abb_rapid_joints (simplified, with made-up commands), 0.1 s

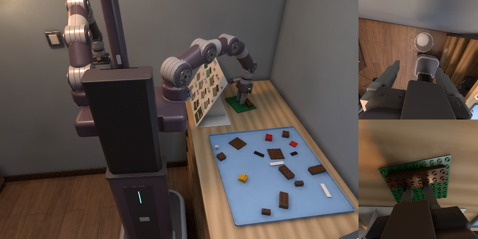R joints 51 75 10 54 4 48 19, 382 -569 24, -3 12 -99, -96 -29 -1, 31. L joints 5 34 12 97 0 37 -5, 477 227 196, 0 0 -100, 0 -100 0, 94. Torso joints 798. Base. Camera -872 -178 886, 79 -1 -62, -4 -100 -4
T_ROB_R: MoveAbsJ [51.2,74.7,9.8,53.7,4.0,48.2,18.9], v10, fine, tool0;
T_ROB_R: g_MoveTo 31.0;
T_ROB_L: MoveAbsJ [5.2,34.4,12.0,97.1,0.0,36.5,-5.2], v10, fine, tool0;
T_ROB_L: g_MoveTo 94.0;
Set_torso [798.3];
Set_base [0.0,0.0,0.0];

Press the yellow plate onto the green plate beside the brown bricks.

T_ROB_R: MoveAbsJ [51.2,74.8,9.7,53.5,4.1,48.4,18.8], v30, fine, tool0;
T_ROB_R: g_MoveTo 0.0;
T_ROB_L: MoveAbsJ [5.2,34.4,12.0,97.0,0.0,36.6,-5.1], v10, fine, tool0;
